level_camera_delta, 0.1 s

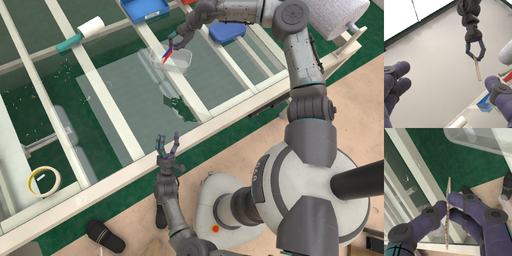R -12 624 550, -55 83 -5, 83 55 3, 0, tips 0 -5 96, 8 5 97, -8 4 97. L -12 666 247, 4 -56 83, 60 67 43, 59, tips 0 36 96, 8 -35 97, -8 -35 97. Camera 813, 8 92 38, 100 -8 0

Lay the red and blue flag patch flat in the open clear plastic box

R497517535507517499500t500509496i500494498m500492496 L500500500500500500501t500501500i500500500m500499500
